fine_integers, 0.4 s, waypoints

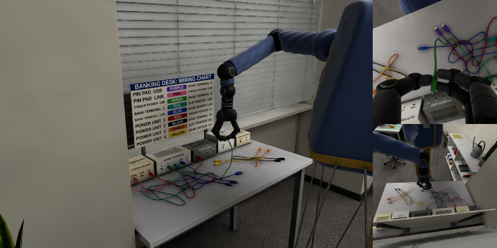R 601 -310 187, 3 -2 -100, 73 68 1, 4, tips 0 -15 158, 15 12 159, -15 12 160. Camera 118 1081 721, 44 -85 -29, -89 -45 -2
60052,-30951,18675,12337,28519,-117,425,0,-1504,15774,1517,1184,15875,-1517,1158,15989

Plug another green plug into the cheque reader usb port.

57949,-36346,13553,19323,24098,164,0,0,-464,15196,1517,450,15525,-1517,186,15523
